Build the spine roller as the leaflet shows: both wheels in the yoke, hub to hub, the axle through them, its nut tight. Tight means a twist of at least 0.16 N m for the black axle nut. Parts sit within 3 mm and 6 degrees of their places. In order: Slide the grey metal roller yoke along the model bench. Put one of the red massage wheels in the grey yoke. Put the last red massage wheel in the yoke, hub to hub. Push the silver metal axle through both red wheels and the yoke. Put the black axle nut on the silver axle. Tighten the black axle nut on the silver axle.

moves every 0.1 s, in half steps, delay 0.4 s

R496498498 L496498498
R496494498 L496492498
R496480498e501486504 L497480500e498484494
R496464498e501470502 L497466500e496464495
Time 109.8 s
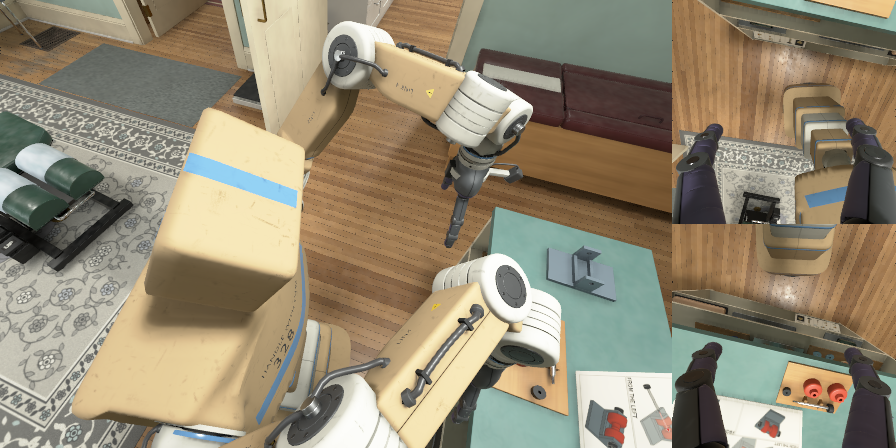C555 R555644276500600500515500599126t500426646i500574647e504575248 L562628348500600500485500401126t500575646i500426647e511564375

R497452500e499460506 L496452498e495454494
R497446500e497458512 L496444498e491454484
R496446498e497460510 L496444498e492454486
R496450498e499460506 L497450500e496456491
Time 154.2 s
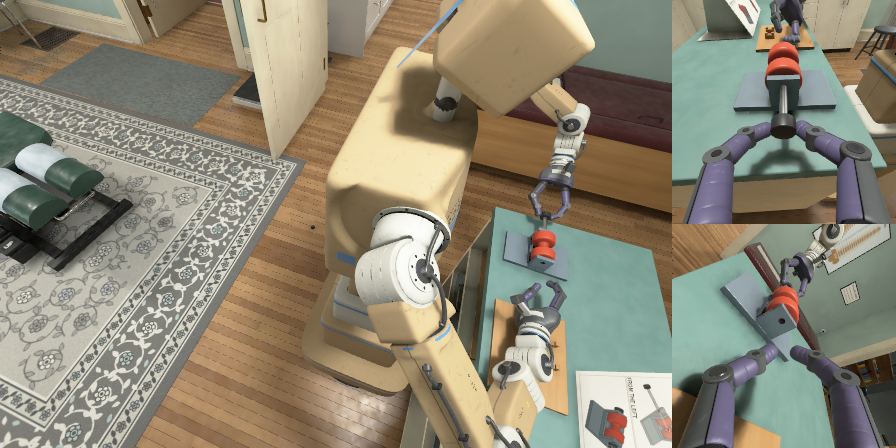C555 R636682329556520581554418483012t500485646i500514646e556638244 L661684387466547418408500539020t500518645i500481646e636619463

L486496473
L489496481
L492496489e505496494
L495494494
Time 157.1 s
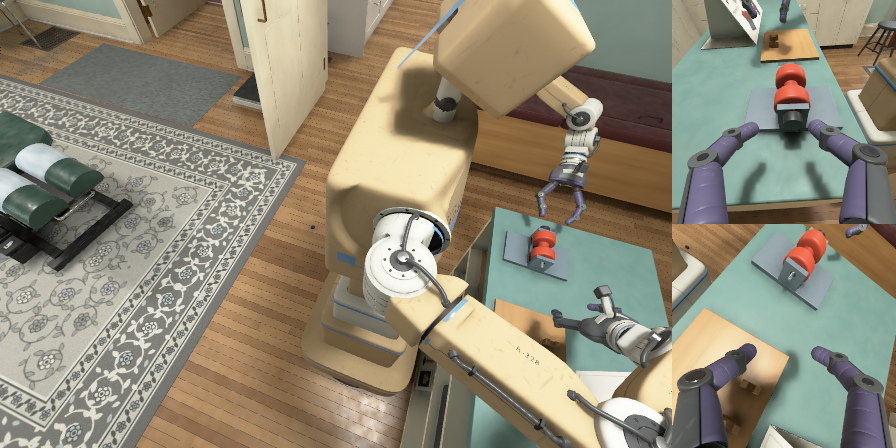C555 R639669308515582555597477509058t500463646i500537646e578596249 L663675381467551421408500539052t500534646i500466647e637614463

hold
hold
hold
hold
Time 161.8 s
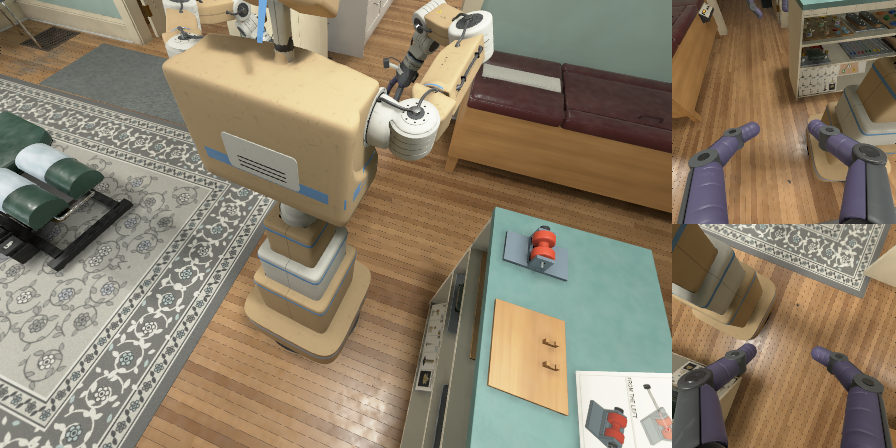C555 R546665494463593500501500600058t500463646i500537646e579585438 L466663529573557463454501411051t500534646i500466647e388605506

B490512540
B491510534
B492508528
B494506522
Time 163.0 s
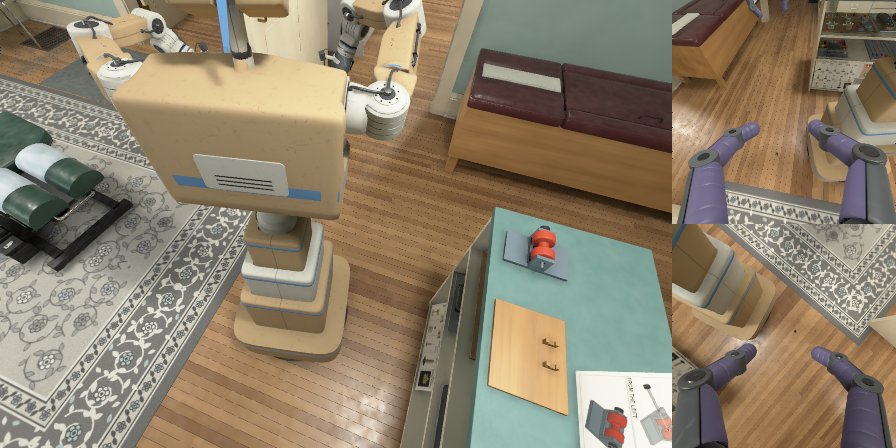C555 R500665504464593489470500596058t500463646i500537646e547586461 L412663514581557486483500401051t500534646i500466647e345605468

B517498550
B519498558
B521499565
B523499569
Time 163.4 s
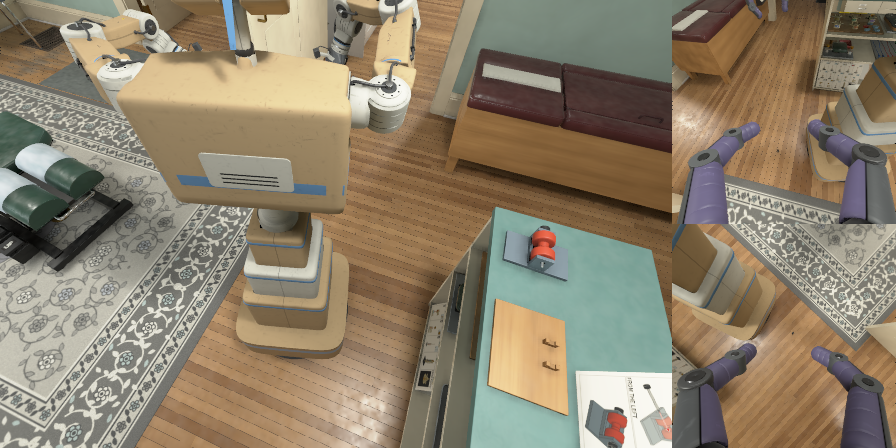C555 R493664510465593487464500593058t500463646i500537646e543586469 L406663513581558491489500401051t500534646i500466647e341605463

B526498574
B527498578
B527498581
B527499582
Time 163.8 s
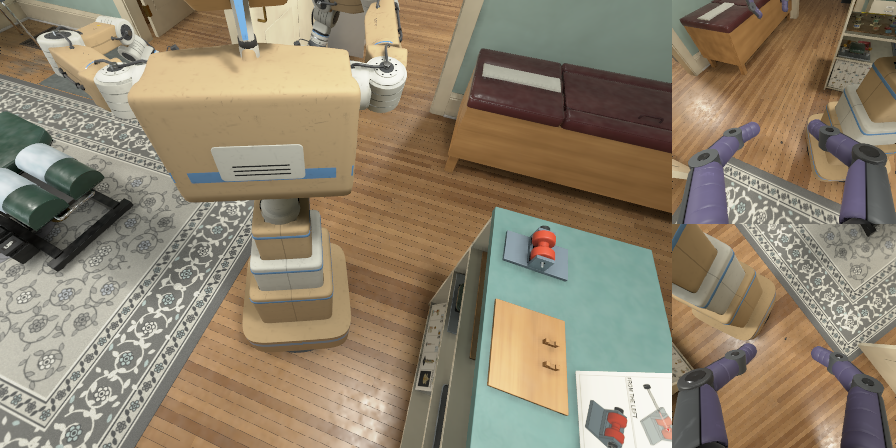C555 R476665521468593481449500586058t500463646i500537646e531586490 L389663511582558505506500400051t500534646i500466647e333605451

B528499584
B528498581
B528498581
B526499578
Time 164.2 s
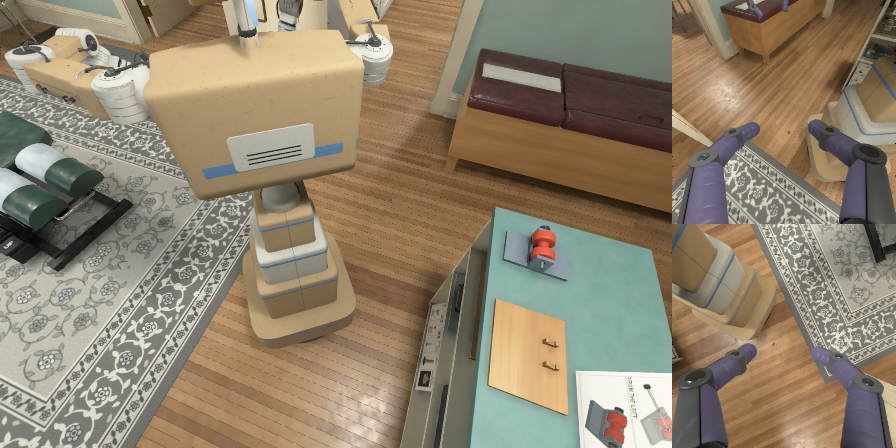C555 R449665533473593474431500573058t500463646i500537646e510586515 L366663503578558523528500404051t500534646i500466647e326605432

B524499572
B523498569
B521498562
B519499555
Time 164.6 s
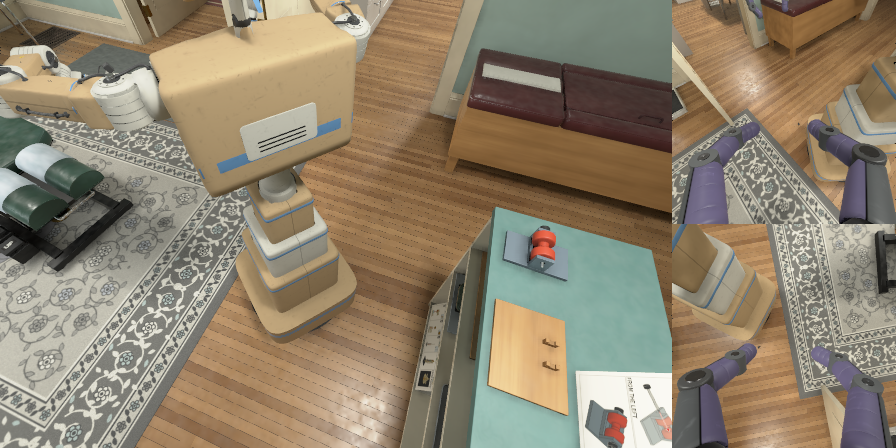C555 R417664538480593468416500553058t500463646i500537646e481585535 L344663488570558542551501414051t500534646i500466647e323605409

B516499548
B513499538
B510499531
B507499520
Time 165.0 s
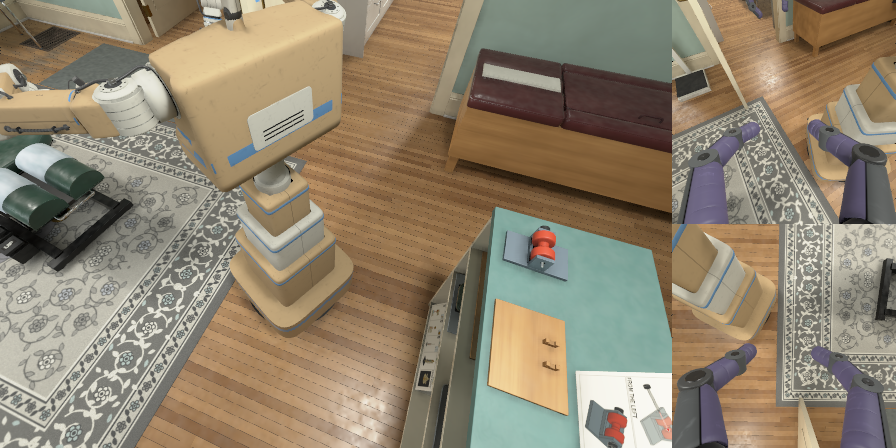C555 R388664535488593465406500533058t500463646i500537646e448585548 L328663471559557556569501427051t500534646i500466647e325605387

B504499511
hold
hold
hold
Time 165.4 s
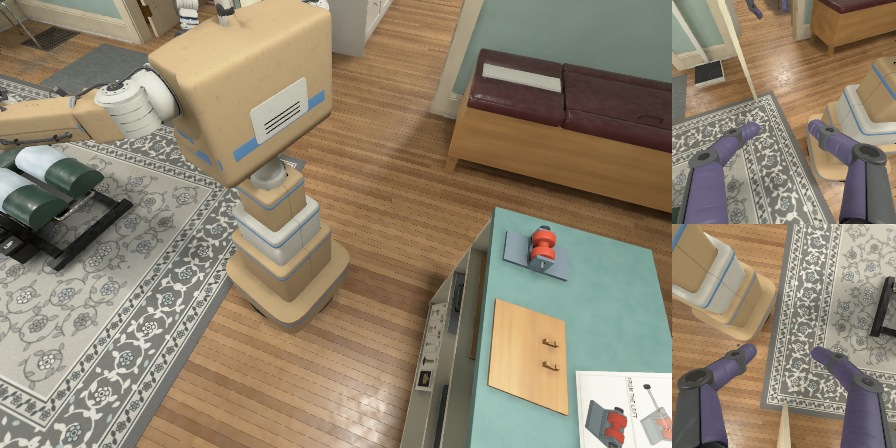C555 R375665532491593464403500524058t500463646i500537646e437585550 L322663462553557562576500435051t500534646i500466647e327605380

hold
hold
R504502499 L504500499
R504506499e492518496 L504506499e498514511
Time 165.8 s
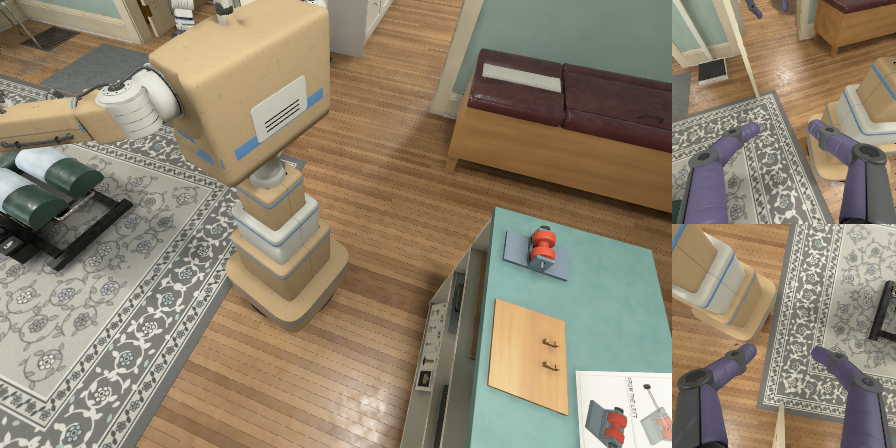C555 R373664532492593463402500522058t500463646i500537646e434585551 L321663460552557563577501436051t500534646i500466647e328605379

R504514499e492528496 L504514499e498526511
R504522499e492534496 L506520501e498532511
R504526499e492538496 L504526502e498536511
R504532499e493546497 L503530500e498542511
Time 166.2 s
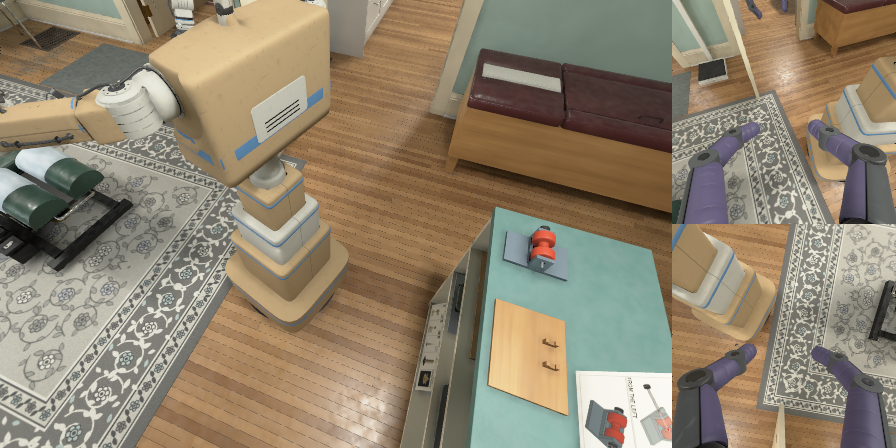C555 R373665532492593463402500522058t500463646i500537646e434586551 L321663460552557563577500436051t500534646i500466647e328605379

R506538501e493552497 L504536499e497548510
R504544499e492556499 L504542499e497552510
R506550498e492560499 L506550501e498554511
R504554499e492560499 L506554501e498556514
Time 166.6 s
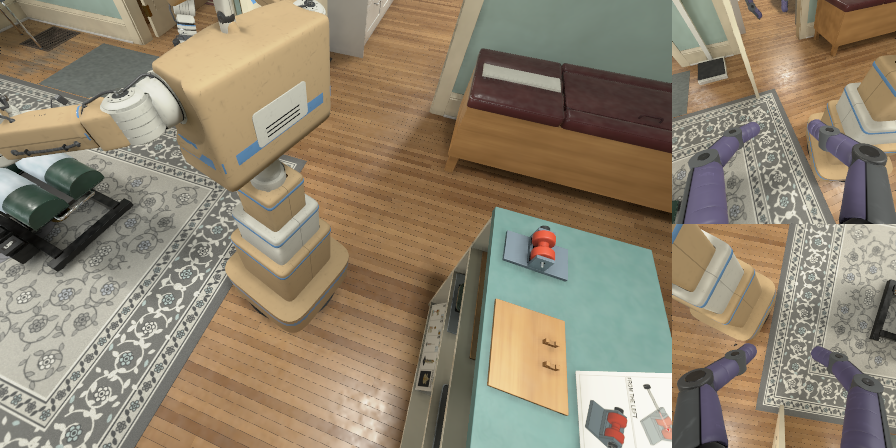C555 R373670532492593463402500522058t500463646i500537646e434592551 L321668461552557563577501436051t500534646i500466647e328612380

R504548499e492554499 L504548499e498550511
R504538499e493546497 L504538499e497544510
R504536499e493544497 L504534499e496542508
R504534499e493542497 L504532499e497542507
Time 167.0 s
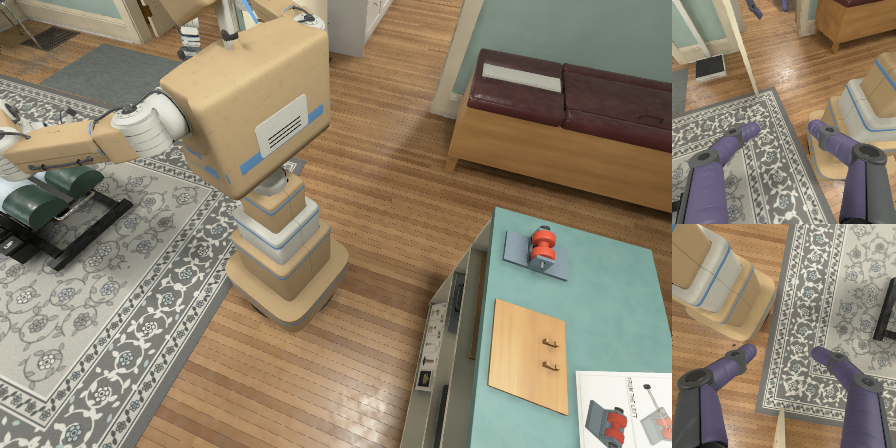C555 R373680532492593463402500522058t500463646i500537646e433604552 L321678460552557563577500436051t500534646i500466647e327623380

R504538499e493544497 L503536500e496542508
R504540499e494548499 L504540499e497546510
R504536499e494544499 L506534501e496542508
R504534499e494542499 L506532501e497540507
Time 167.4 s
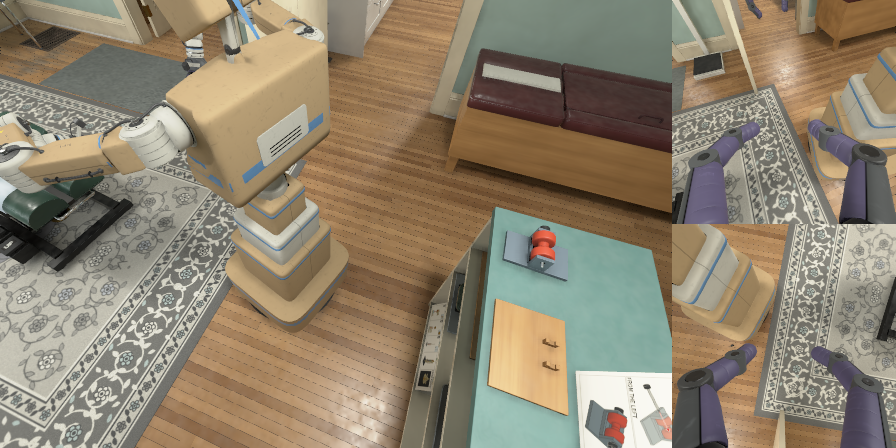C555 R373689532492593463402500522058t500463646i500537646e433615553 L321688460552557563577500436051t500534646i500466647e327633380

R504534499e493542497 L504534499e496540508
R506534498e493542497 L504534499e496540508
R504534499e494540499 L504532499e496538508
R503532498e493538497 L506530501e496536508
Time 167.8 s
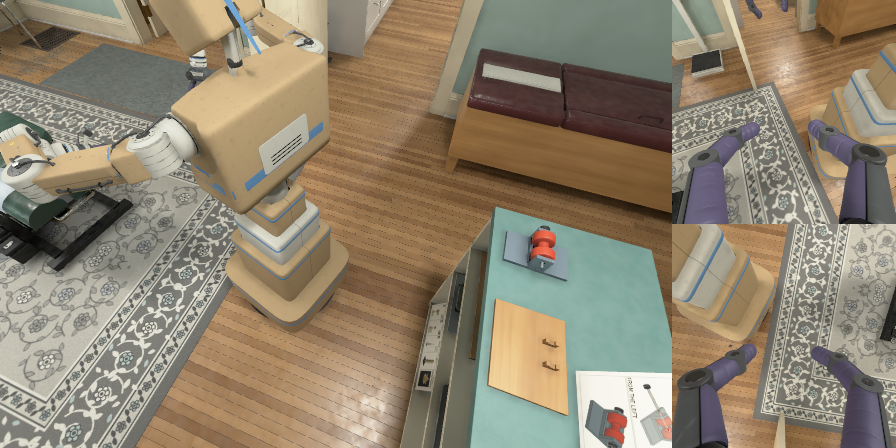C555 R373698532492593463402500522058t500463646i500537646e433624554 L321697460552558563577500436051t500534646i500466647e327643380

R504528499e493534497 L506528501e496534505
R504530499e494536499 L504530499e496538505
R504532499e493540500 L503532500e496540508
R504536499e493542500 L503534500e496540508
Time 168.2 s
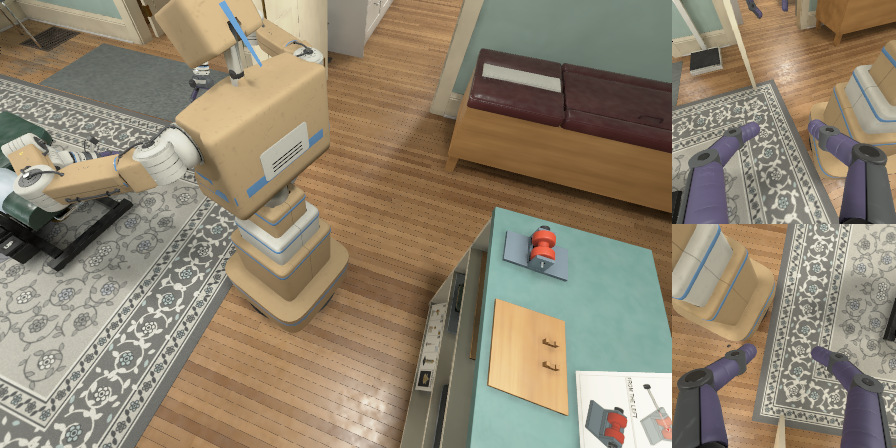C555 R373706532492593463402500522058t500463646i500537646e433633555 L321704460552558563577500436051t500534646i500466647e327651380

R504534499e493540500 L504532499e496538505
R504532499e493538500 L504530499e496538505
R504530499e493538500 L504528499499500498500e495536506
R504532499e493540500 L504532499e495540506
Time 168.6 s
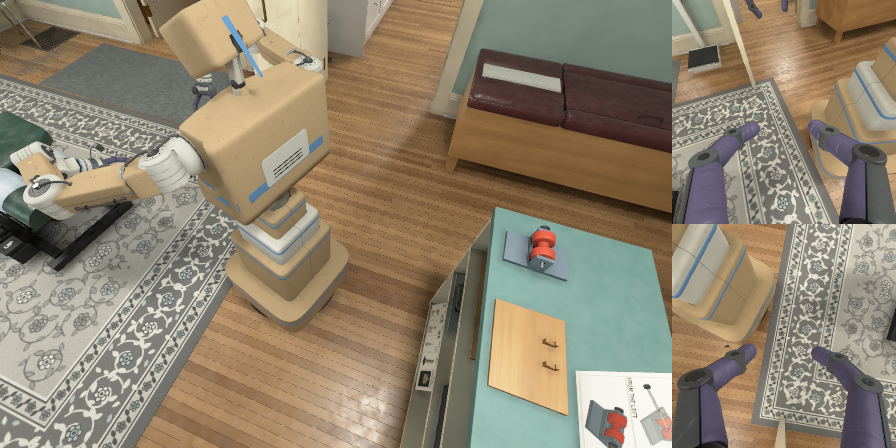C555 R373713531492593463402500522058t500463646i500537646e432641556 L321712460552558563577500436051t500534646i500466647e326659380

R504536499e493544500 L504536499e496544505
R503538498e493544500 L503536500e496544505
R503536498e494544502 L503536500e496542505
R504538499e492546503 L504536499e496546505
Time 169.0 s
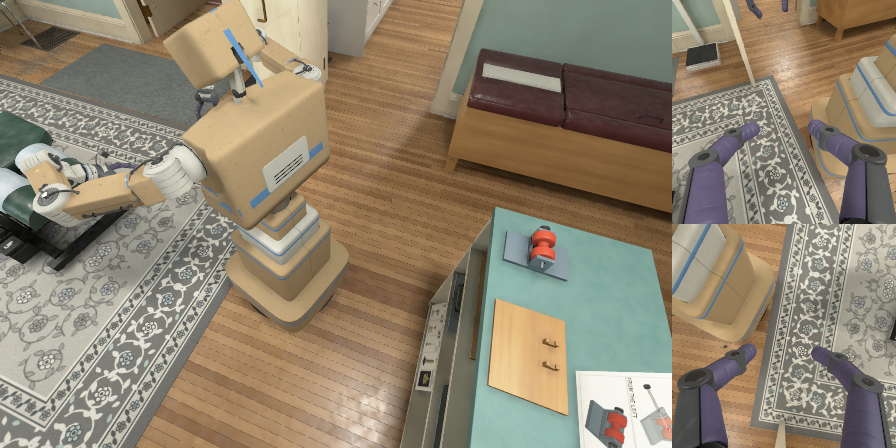C555 R373720532492593463402500522058t500463646i500537646e432649557 L321719460552557563577500436051t500534646i500466647e326667380

R503536500499500498500e494544502 L504534499e496544505
R504538499e492544503 L506538501e495546504
R504540499500500500500e495548506 L504540502e495550504
R503542500e496552508 L503542500e496552505
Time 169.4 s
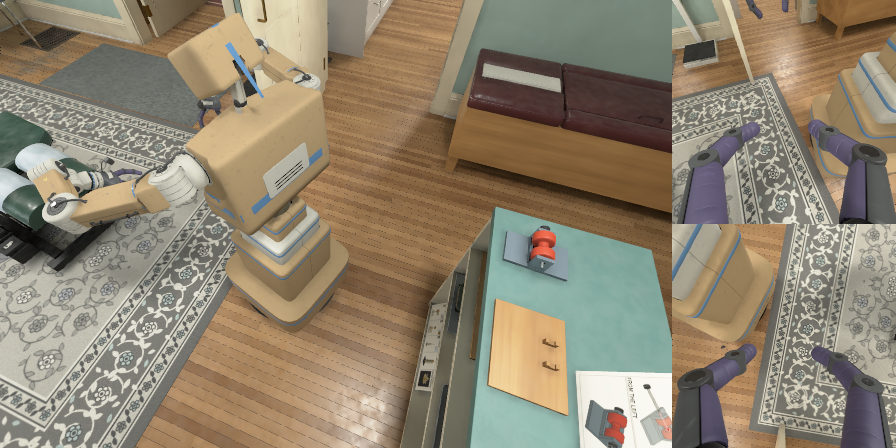C555 R373729531492593464402500522058t500463646i500537646e432659559 L321727460552557563577500436051t500534646i500466647e325676379

R503542500e495550506 L502540499e495552504
R503542498e495548506 L502540499e495552504
R504544499e495550506 L504544499e495554504
R503542500e495548506 L506542501e495552504
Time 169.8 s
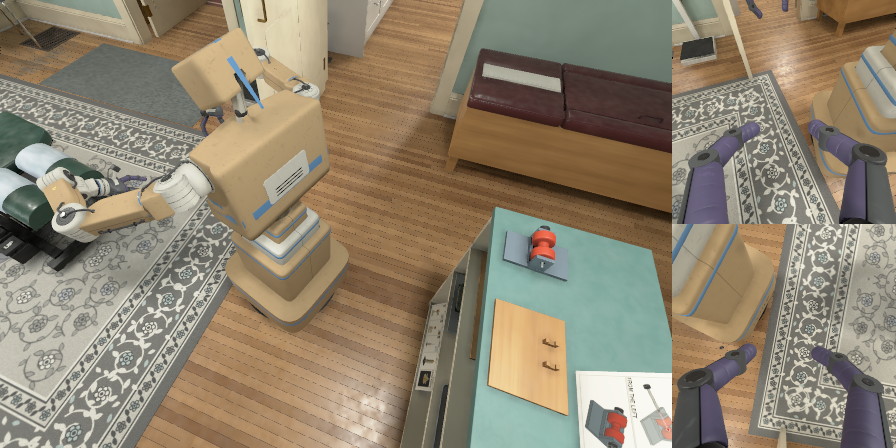C555 R373738531492593463402501522058t500463646i500537646e432669560 L322736461553557563577500436051t500534646i500466647e324687379

R503540500e495546506 L503540500e495552504
R503540498e495548506 L503540500e495552504
R502542499e495548506 L503540500e495554504
R503540500e496546508 L503538500e495552504
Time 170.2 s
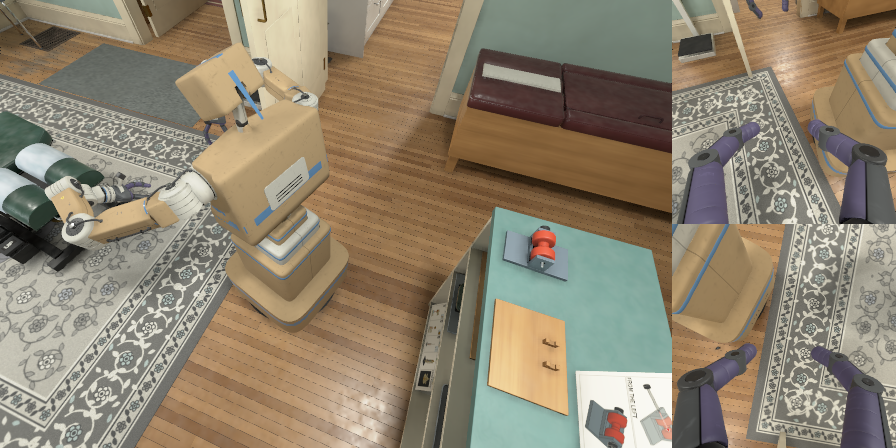C555 R373747531492593463402500522058t500463646i500537646e431679562 L321746460552558563577500436051t500534646i500466647e324698378

R503536500e496546508 L504534499e494552502
R503526500e496538508 L503526500501500502500e494546502
R503520500e496530505 L504520499e496536505
R503514498e497520502 L504512499e497524507
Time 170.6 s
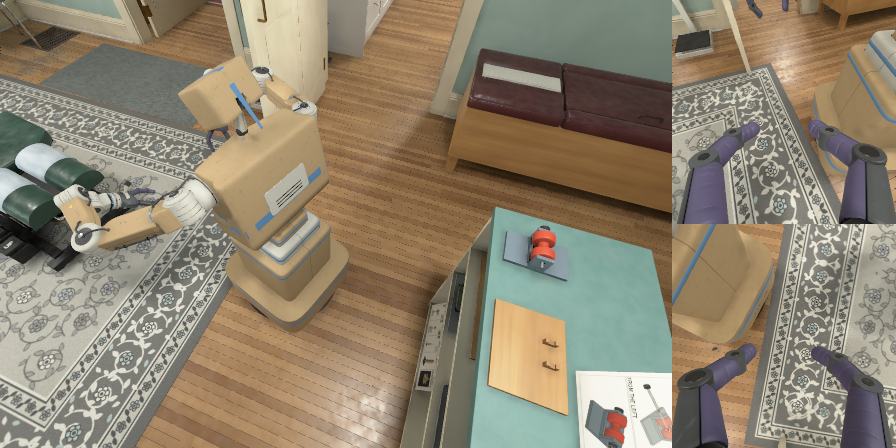C555 R373757531492593463402500522058t500463646i500537646e431689565 L321755460552558563577500436051t500534646i500466647e323709378

R503508498e497512500 L503506500e499516508
hold
R503498500501500502500
hold
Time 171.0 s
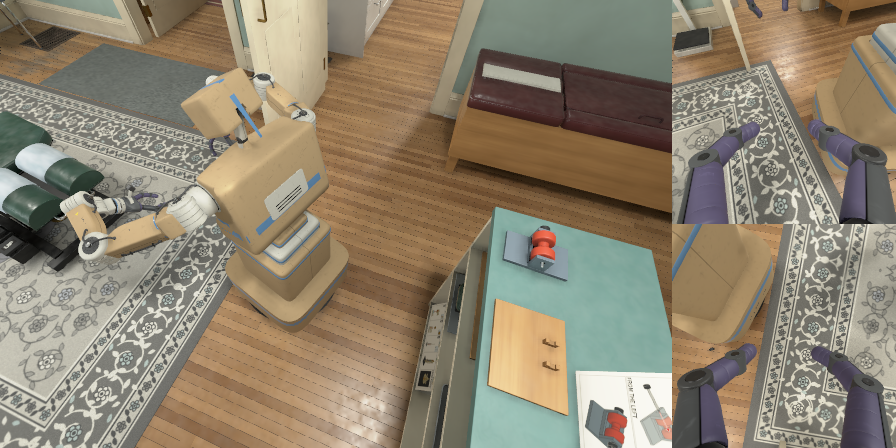C555 R373763532492593463402500522058t500463646i500537646e431697567 L321762460552558563577500436051t500534646i500466647e322719377

hold
R502502499 L504500499
R502510499499500498500e493512497 L504508499e499518508
R504524499e494528502 L503524500e498536511
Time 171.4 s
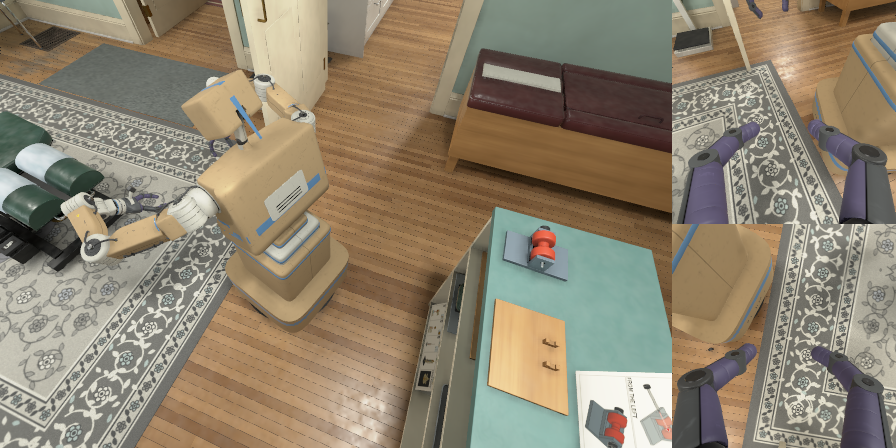C555 R373764532491593464402499522058t500463646i500537646e431698567 L321763460552558563577500436051t500534646i500466647e322720377

R504540499e495542506 L503540500e495552511
R503550500e494552509 L503548500499500498500e496556508
R503552500e493556507 L503552500e495556506
R502548499e493552507 L502548499e495554504
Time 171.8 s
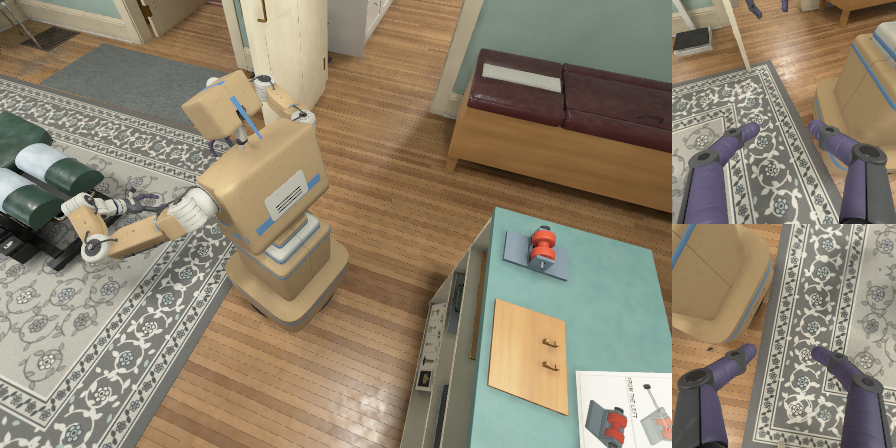C555 R373765532492593464402500522058t500463646i500537646e431699567 L322764460552558563577500436051t500534646i500466647e322722377

R502542499e493546507 L502540499e496550501
R503540500e494548509 L504540499e494550502
R503540500497500500500e494548509 L503540500e495550504
R502536499e493544507 L503536500e495548504
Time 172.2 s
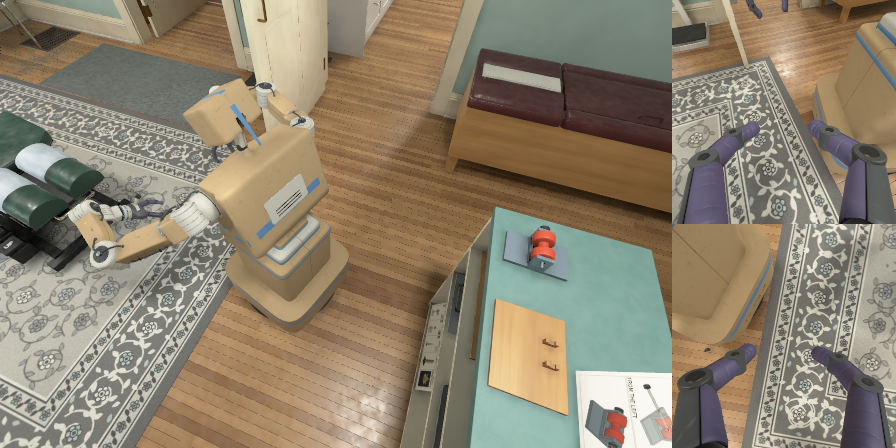C555 R373776531492593463402501522058t500463646i500537646e430710569 L322775461553557563577499436051t500534646i500466647e322733378

R502538499500500500500e493544507 L503536500e494548502
R502538499e494546509 L503536500e494548502
R503532500501500502500e494544509 L502532499501500502500e494548502
R503518500e494534509 L502520499e494540499
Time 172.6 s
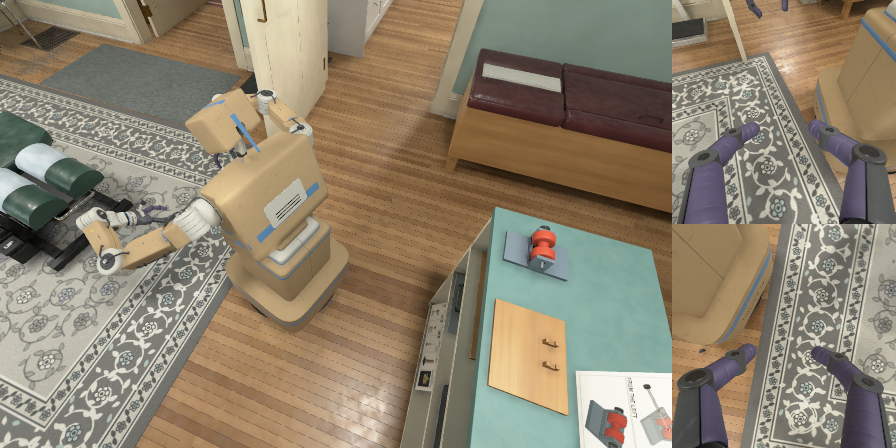C555 R373785532492593463402501522058t500463646i500537646e429720572 L322784460553558563577499436051t500534646i500466647e321744377

L503504500
L503496500
hold
R502502499500500500500
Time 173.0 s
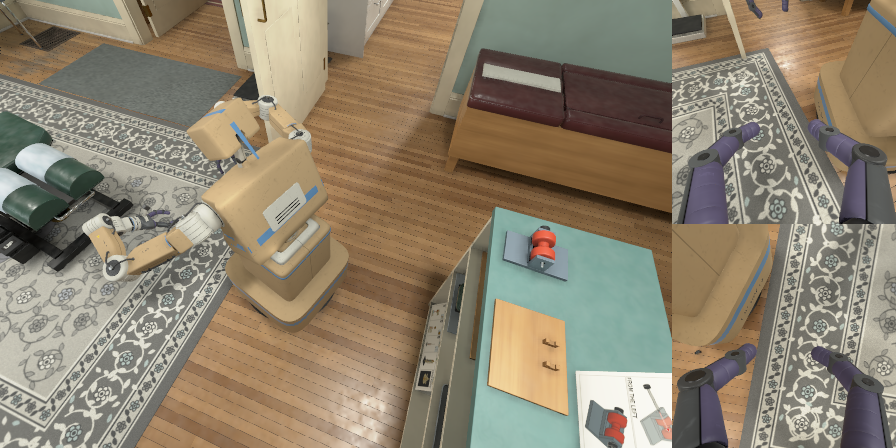C555 R373794532492593463402500522058t500463646i500537646e429729574 L322792460552558563577500436051t500534646i500466647e320754376

hold
R503500500t500505500i500495500
R514506505500498500500e509500506
R527516513t500505500e522496514
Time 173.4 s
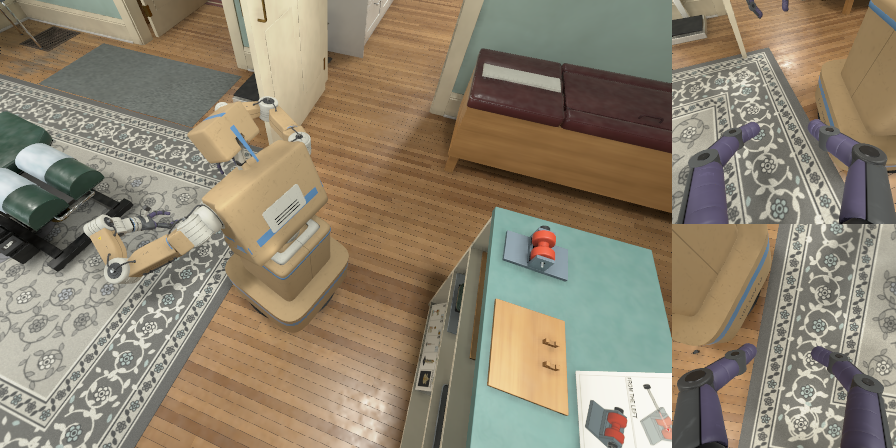C555 R373794532492593463402500522058t500463646i500537646e429731575 L321793460552558563577500436051t500534646i500466647e320756376

R550532525498496501500i500496500e547494528
R571546537497492500500t500509498i500487497e569504534
R591558548494490499500t500503499i500495499e579524537
R603566554494490499500t500499501i500501501e593536534
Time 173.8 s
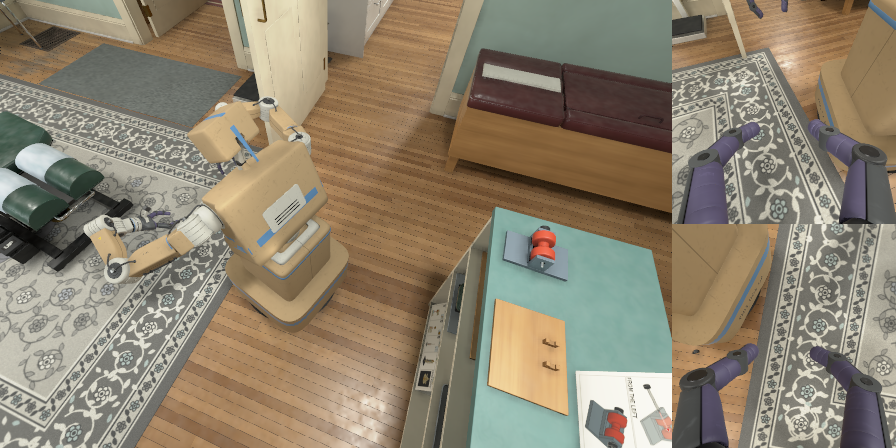C555 R374795532492593464402500522051t500466646i500534646e429731575 L322793460552558563577500436051t500534646i500466647e320756376

R609572555496490501500i500506502
R609572555497490500500t500497501
R606570554497490500500
R608572558497490500500
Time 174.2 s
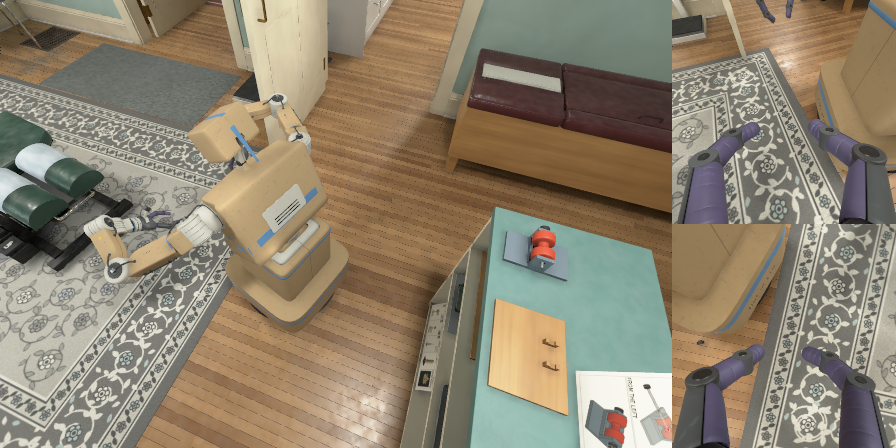C555 R388805539494592462401500517035t500473645i500525645e443732582 L322793460552557563577500436051t500534646i500466647e320756376

R606572554497490500500
R605572550496490498500
R602574535497490500500e545516494
R595576515497490500500
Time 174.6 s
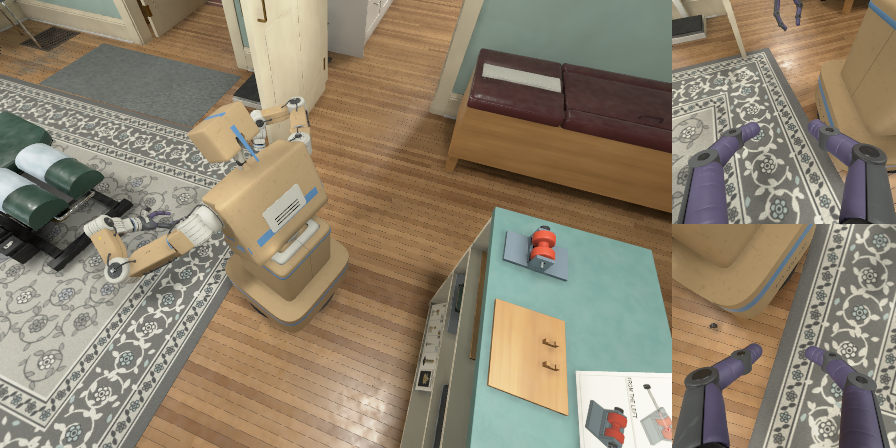C555 R411820551496591458400500509045t500469646i500531647e464739587 L322793460552558563577500436051t500534646i500466647e320756376

R591580489497490500500
R584584466497490500500
R580588454498490501500
R577588449497492502500
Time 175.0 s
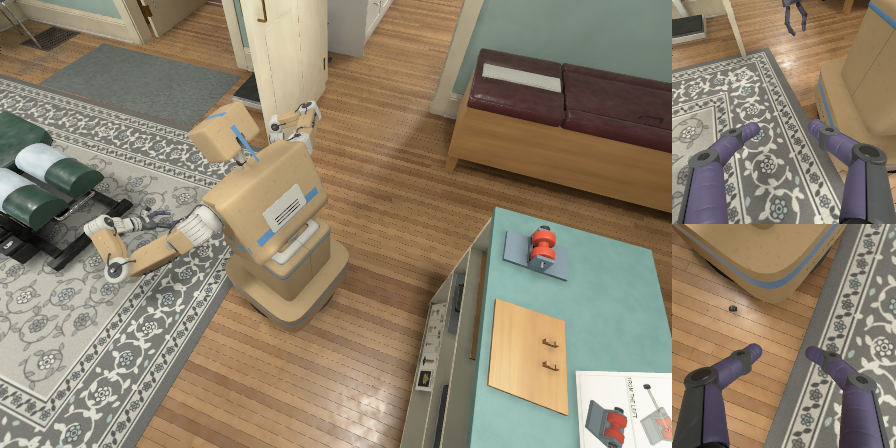C555 R433836562500589455400501502045t500469646i500531647e478744586 L322793460552558563577500436051t500534646i500466647e320756376

R577588447497492502500
R573586447498492501500
R567584446498494501500
R557582449498496501500
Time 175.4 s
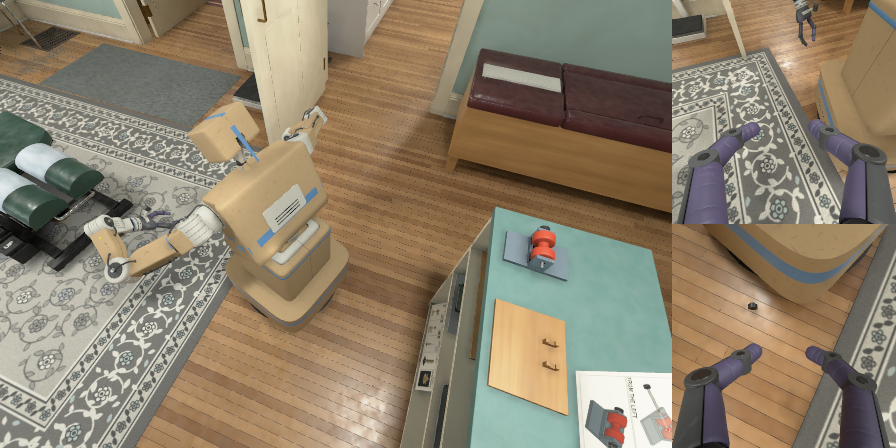C555 R451855556503588453400501495045t500469646i500531647e484751584 L322793460552558563577500436051t500534646i500466647e320756376

R541576451e481558474
R525572450
R513560456
R506550464
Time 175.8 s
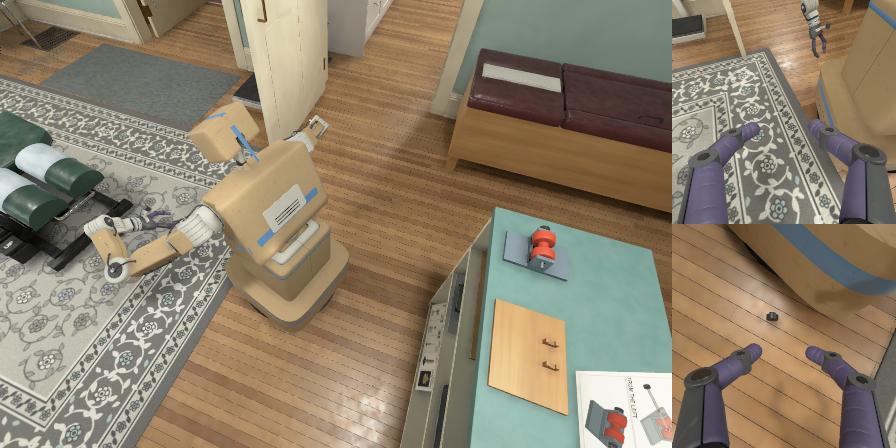C555 R467874545506587450401500489045t500469646i500531647e486762579 L322793460552558563577500436051t500534646i500466647e320756376

R502534476
R501520484
R500508493
hold
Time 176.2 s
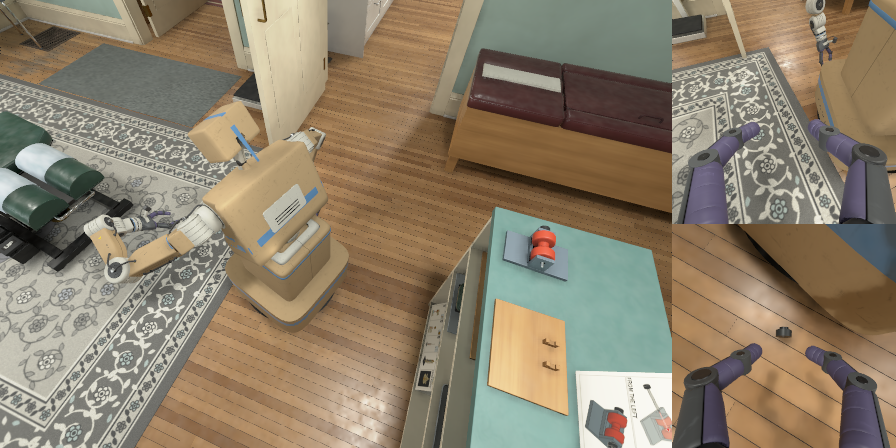C555 R474890535506586450401500488045t500469646i500531647e482774573 L322793460552558563577500436051t500534646i500466647e320756376

R500498500500498500500
hold
hold
hold
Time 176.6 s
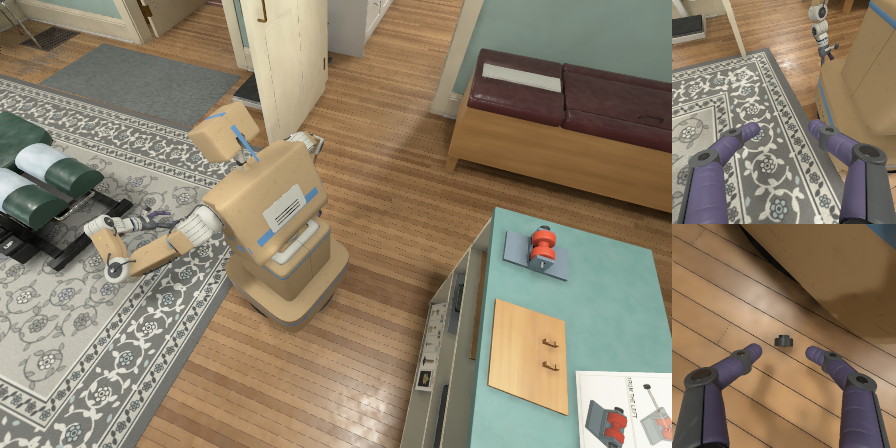C555 R474896531506586450401500488045t500469646i500531647e480779569 L322793460552558563577500436051t500534646i500466647e320756376

hold
R498498501
R496498501
hold
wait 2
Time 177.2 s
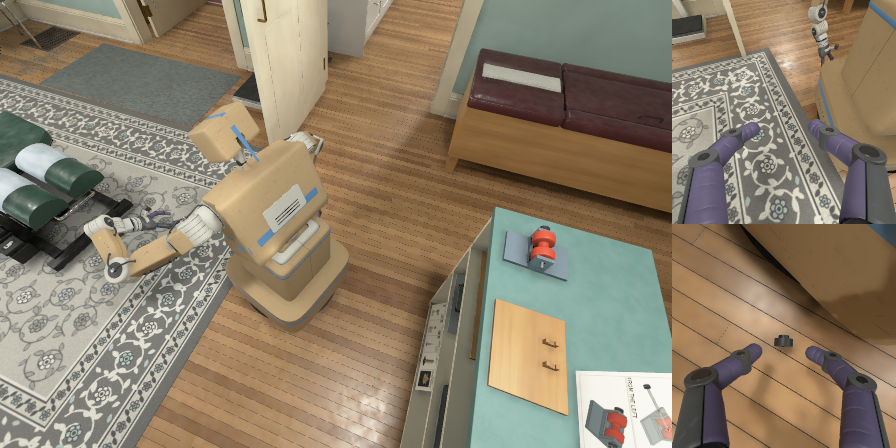C555 R474896531506586450401500487045t500469646i500531647e480779569 L322793460552558563577500436051t500534646i500466647e320756376

R500506497
R503516493
R505528489
R505536486501498502500
R503536488
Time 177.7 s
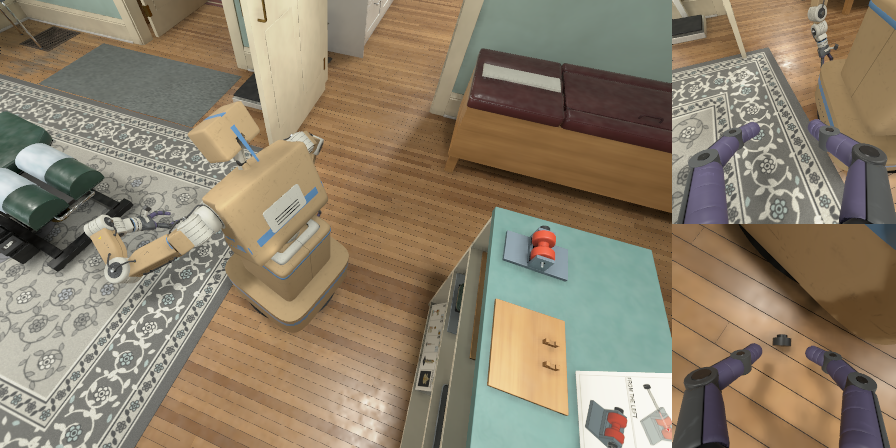C555 R473896531506586450401500487045t500469646i500531647e480779569 L322793460552558563577500436051t500534646i500466647e320756376

R503530490
R503522493502500499500
R500514497
R500506497
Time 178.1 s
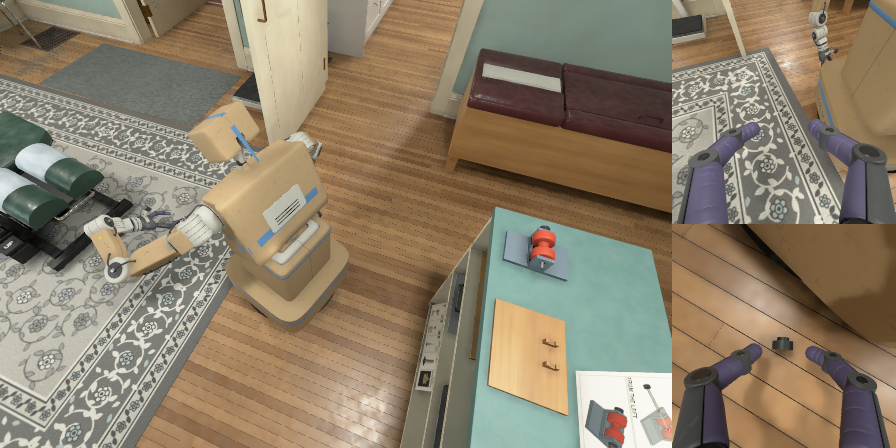C555 R474902529506586450401500487045t500469646i500531647e478785565 L322793460552558563577500436051t500534646i500466647e320756376

hold
hold
hold
R500500500t500506500i500494500
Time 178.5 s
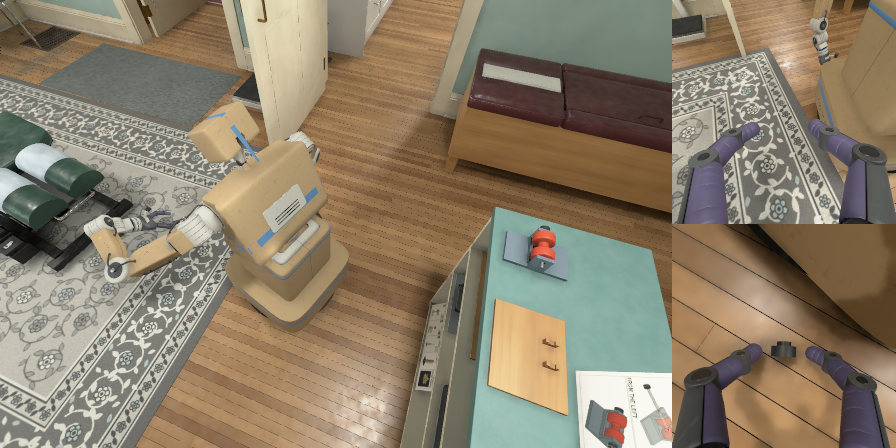C555 R474907528507587450401500486045t500469646i500531647e475789560 L322793460552558563577500436051t500534646i500466647e320756376

Rt500512500i500488500
Rt500512500i500488500
Rt500511500i500488500
Rt500507498i500489497
Rt500515493i500477490
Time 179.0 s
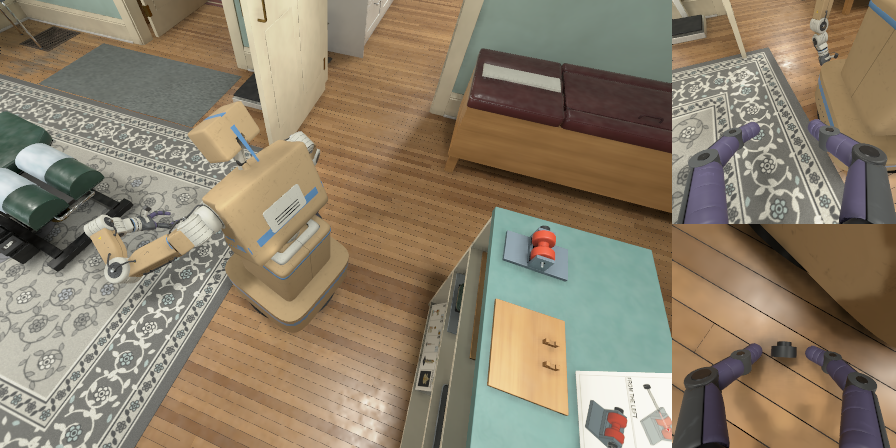C555 R474908527507587451401500486044t500469646i500530647e475790559 L322793460552558563577500436051t500534646i500466647e320756376

Rt500524488i500465481
Rt500523489i500467483
Rt500524488i500465480
Rt500524488
